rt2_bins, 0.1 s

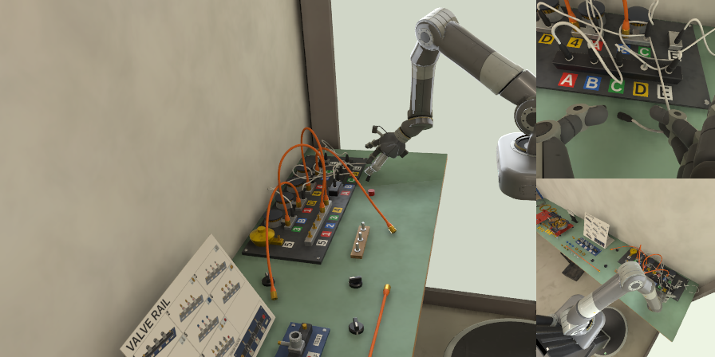R 603 -313 64, 70 1 -72, 4 -100 3, 58, tips 0 -36 158, 30 123 158, 0 45 169, -30 67 179. Base. Camera 277 1547 1019, 33 -83 -46, -94 -31 -12

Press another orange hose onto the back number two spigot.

0 128 128 128 128 128 128 135 128 128 128 128 128 128 128 131 130 128 128 128 128 128 128
